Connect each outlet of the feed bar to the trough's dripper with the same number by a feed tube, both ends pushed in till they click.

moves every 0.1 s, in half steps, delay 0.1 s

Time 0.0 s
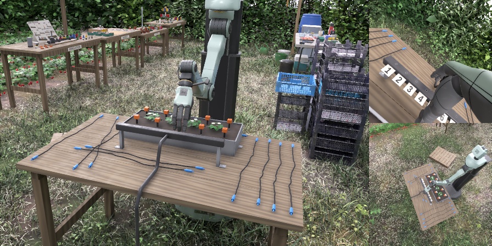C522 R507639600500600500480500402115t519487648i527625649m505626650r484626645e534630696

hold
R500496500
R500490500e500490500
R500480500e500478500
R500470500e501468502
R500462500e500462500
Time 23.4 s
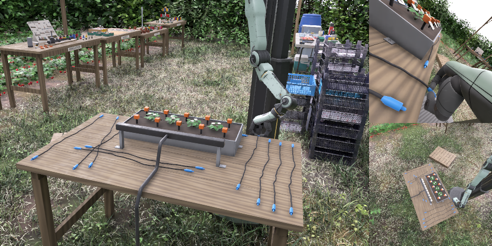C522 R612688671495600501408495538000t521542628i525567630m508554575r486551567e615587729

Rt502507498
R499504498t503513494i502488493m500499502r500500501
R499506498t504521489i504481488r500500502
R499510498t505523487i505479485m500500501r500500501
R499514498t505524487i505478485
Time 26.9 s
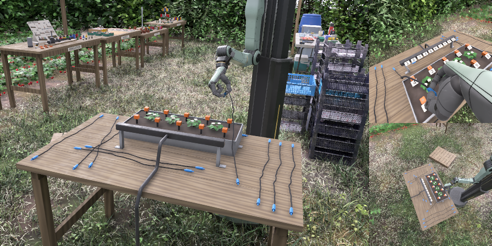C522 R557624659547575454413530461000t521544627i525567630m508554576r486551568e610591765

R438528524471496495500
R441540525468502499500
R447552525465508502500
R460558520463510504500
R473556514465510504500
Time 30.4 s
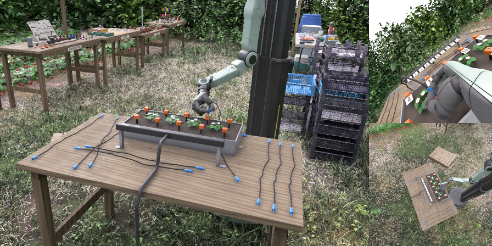C522 R539647657552537423416508447000t521544628i525567630m508554576r486551568e603592756

hold
hold
R499504498
R499510498
R500512500
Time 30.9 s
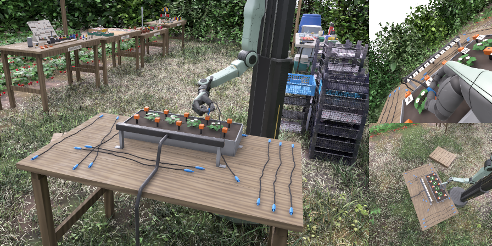C522 R539647657552537423416508447000t521544628i525567630m508554576r486551568e602592756

R500510500
hold
hold
hold
R501510504i505477483
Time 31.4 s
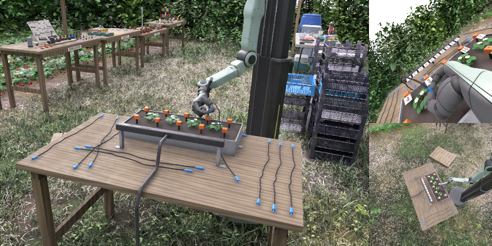C522 R539648656552537423416508447000t522544628i525567630m508554576r486551568e601592756

R500514506
R500516506
R502516506t506523488i505476482
hold
Rt503524486i505477484
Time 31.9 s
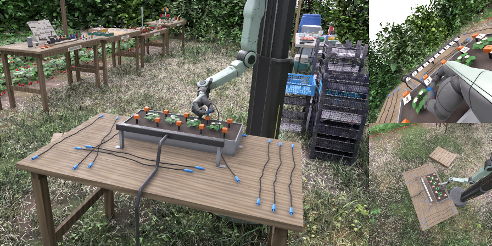C522 R538649657552537423416507447000t523544628i525567631m508554576r486551568e601592755

hold
hold
hold
hold
hold
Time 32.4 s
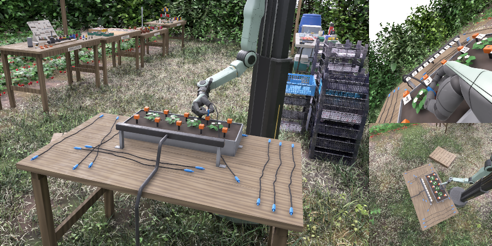C522 R538649657552537423416507447000t522544628i525567631m508554576r486551568e601592755

R505518507
R505520507
R505524509
R505526509
R507528508
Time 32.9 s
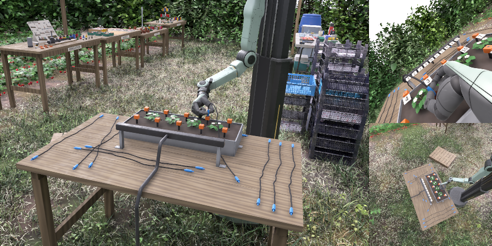C522 R538650657552537423416507447000t523544628i525567631m508554576r486551568e600592755

R506522506
R506522506
hold
hold
R504516505
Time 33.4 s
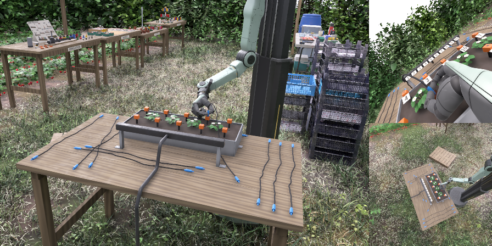C522 R538651657552537423416507447000t523544627i525567631m508554576r486551568e600592755

R504508505
R501500504
R499494503
R499494503
hold
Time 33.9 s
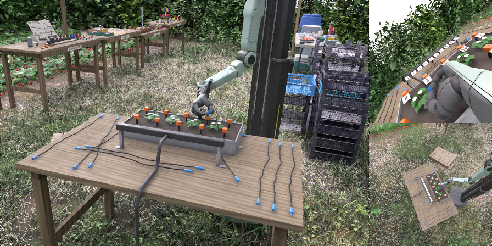C522 R538650657552537423416508447000t521544628i525567631m508554576r486551568e601592755

hold
R499502503
R499508503
R501514502
R502518499
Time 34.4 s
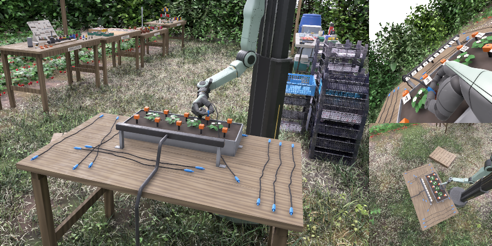C522 R539650657552537423416508447000t521544628i525567631m508554576r486551568e600592755

R499518503
R496518508
hold
R499514504
R501510504
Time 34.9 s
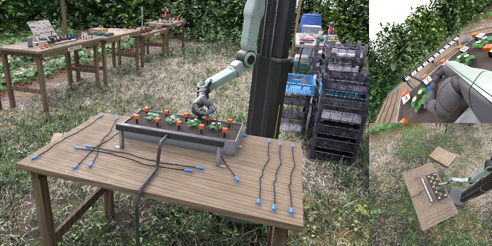C522 R538651657552537423416507446000t523544628i525567631m508554576r486551568e600592755

R499504504t502518490i504482488
R501502502t501506497i501493497
R501500502t500499500i500499500
Ri500501500
R501502504t501500500
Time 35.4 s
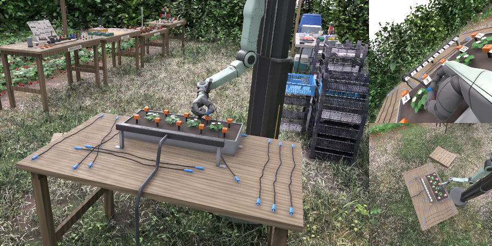C522 R538650657552537423416508447000t522542628i524567632m508554576r486551568e600592755

R499502504t501500499i500501499
R498500505t501497499i500502499
R492498513t500493500i499508499m500499504r500499503
R486494522t500498501i500504500m500499506r500498505
R481486530t500497501i500504500m500499508r500498507
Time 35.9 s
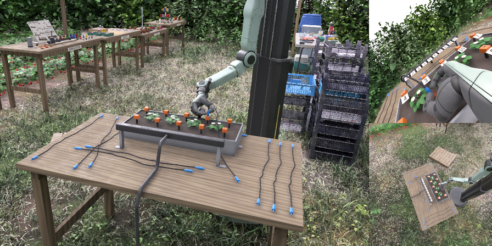C522 R537650660552537423416508447008t523537628i524574631m508553579r487550570e601592755

R476480534t500497501i500502500m500500507r500499507
R474474535t499498501m500499506r500499506
R477470531
R488480519t500501500m500500502r500500502
Rm500500501
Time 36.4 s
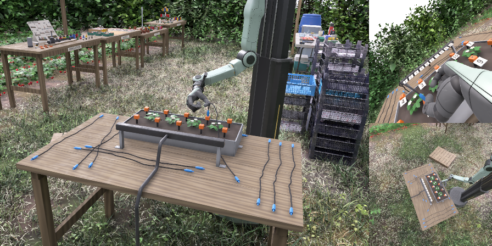C522 R531644668552537423416508447010t522535629i524577631m508552588r487548579e601592756

Rm500500501
hold
R500498500500498500500
R499482498503492503500
R499466496506484506500
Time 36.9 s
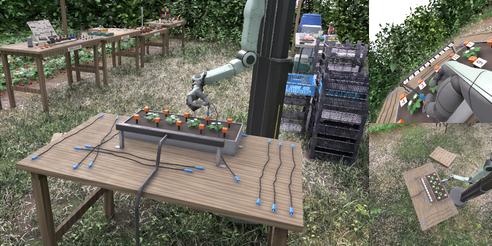C522 R531643669553538424416508446009t522536629i524577631m508552589r487549579e601592756

R499458490510474511500
R498456484514468514500
R497450473515462518500
R498448465516456520500
R498448452515450524500
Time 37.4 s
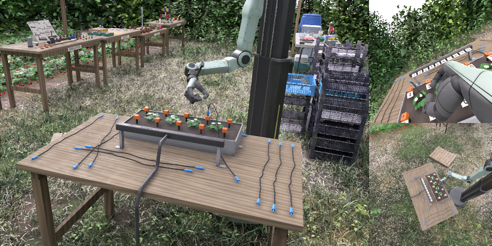C522 R531633666564551443431506428009t522536629i524577631m508552589r487549579e593591753

R498452441514448527500
R497462431511446530500
R497474427507446532500
R499484424504448530500
R501492425502450531500
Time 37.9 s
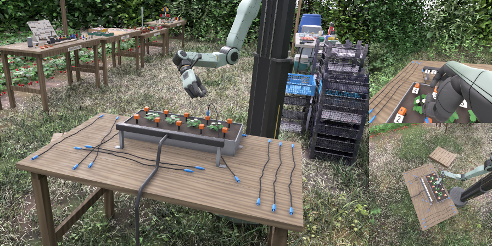C522 R531622649564576487478502402009t522536629i524577631m508552589r487549579e571584736

R500502428498450530500
R501512432495452529500
R501522442492456526500
R500528453492462524500
R500528464490468520500
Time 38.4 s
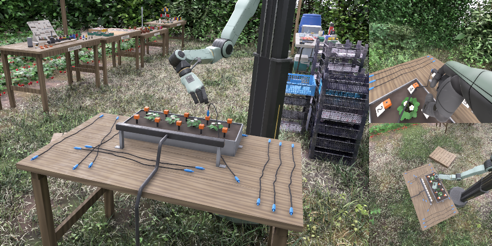C522 R530625633544589509521500402009t522536629i524577631m508552589r487549579e557571715

R500528470491472516500
R500526475492478513500
R502520480495486510500
R500512489498494505500
hold
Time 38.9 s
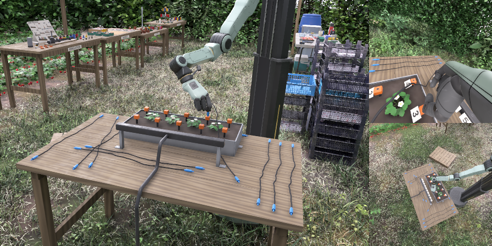C522 R530633624528595512545498411009t522536629i524577631m508552589r487549579e553562704

hold
hold
hold
B504500503
B512500508
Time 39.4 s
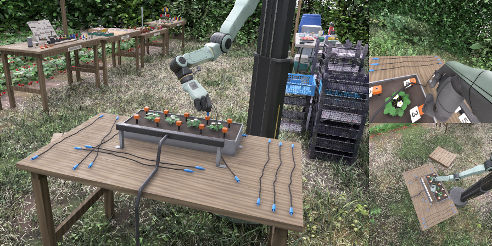C522 R530633624527596511545498411009t522536629i524577631m508552589r487549579e553561704

B520500515
B528500521
R497504497 B535501526
B541501531
R501500497 B547501534
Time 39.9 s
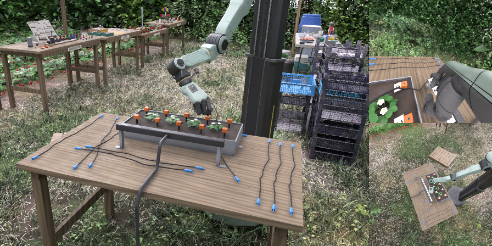C522 R529633610526596513552498414009t522536629i524577631m508552589r487549579e547562693

B552502538
B556502542
B558502543
R499502498 B560503545
R502500499500498500500 B561503546
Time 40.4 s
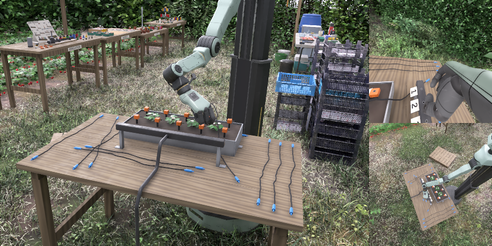C522 R528633581524596517564498424009t522536629i524577631m508552589r487549579e534562667

B560503543
B558502542
B556502541
B552502539
B547502535
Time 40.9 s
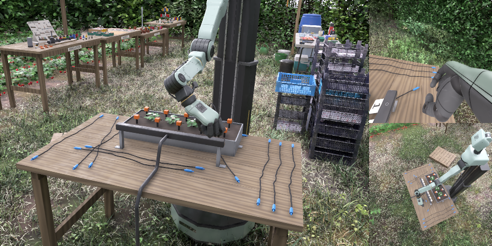C522 R533633550521596521577498436009t522536629i524577631m508552589r487549579e524561636

B541502530
B535501525
B528501519
B520501514
R499498503 B512501509
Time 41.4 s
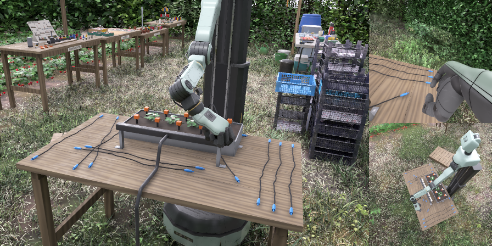C522 R539633533518595523583498444009t522536629i524577631m508552589r487549579e521561614

hold
hold
hold
hold
R499502498500502500500
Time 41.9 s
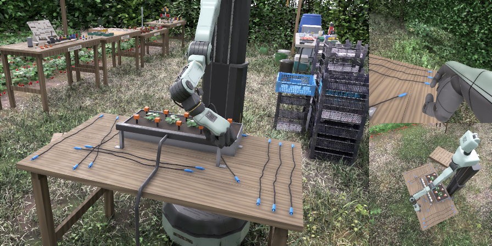C522 R539633531518596523584498445009t522536629i524577631m508552589r487549579e520561611

hold
hold
hold
R501500502 B500500500
R500510500e500510500
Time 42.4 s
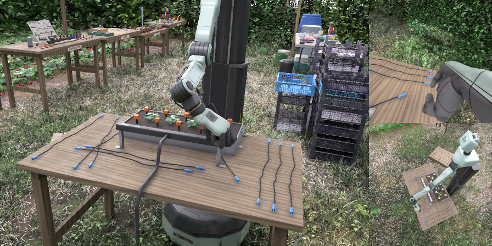C522 R540633531518596523583498445009t522536629i524577631m508552589r487549579e520561611

R500526500e500526500
R500540500e500536500
R499550498e499536496
R499546498e499538496
R500540500e500542500
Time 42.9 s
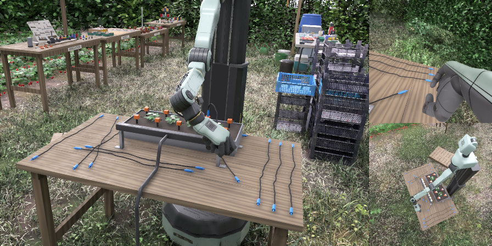C522 R540642531518596523583498445009t522536629i524577631m508552589r487549579e520568611

R500540500e501542502
R500540500e500542500
R500538500e501542502
R500530500e501544504
R500516500e501532504
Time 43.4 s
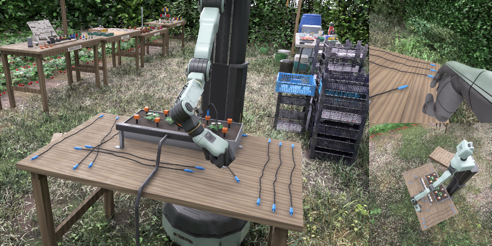C522 R540654531518596523583498445009t522536629i524577631m508552589r487549579e520580611

hold
hold
hold
hold
R516508509494492502500
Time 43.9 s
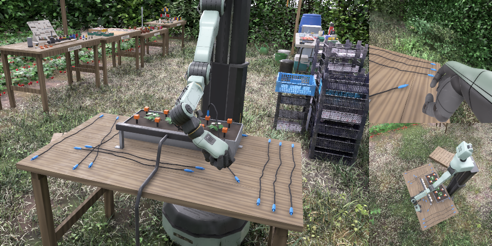C522 R540655531518596523583498445009t522536629i524577631m508552589r487549579e520584611

R536514519489482504500
R553518530485474505500
R561518536481472507500
R565524541483470506500
R564526543485470505500
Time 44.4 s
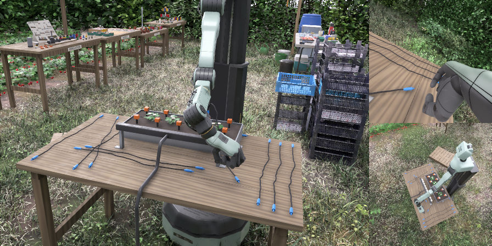C522 R552660537509599513593496463009t522536629i524577631m508552589r487549579e527591619

R555528536484470503500
R542530530485472501500
R526530519487476500500
R514528510491482499500
R505518502495490498500
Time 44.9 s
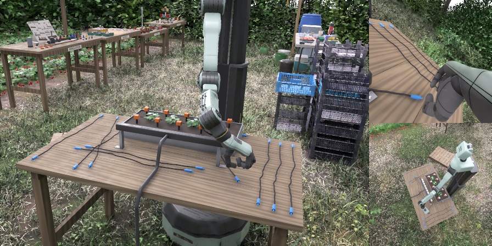C522 R563668545505600501599495490009t522536629i524577631m508552589r487549579e534598627

hold
R498500501500500500500
R500498500
R501502502
R498520507500494500500
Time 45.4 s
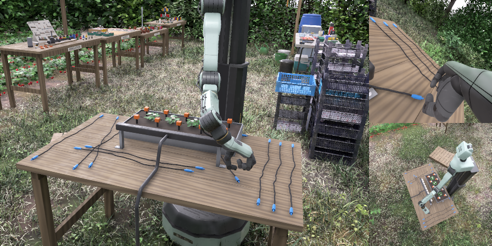C522 R564669545505600500600495492009t522536629i524577631m508552589r487549579e534597626

R495540515500488500500
R495550517500486500500
R495554517501488502500
R498544511501492502500
R499528504
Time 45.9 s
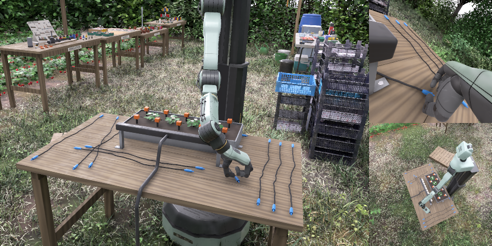C522 R563681549505600501600495503009t522536629i524577631m508552589r487549579e534595623

R500518500
R500512500
hold
hold
hold
Rt500502500i500496500
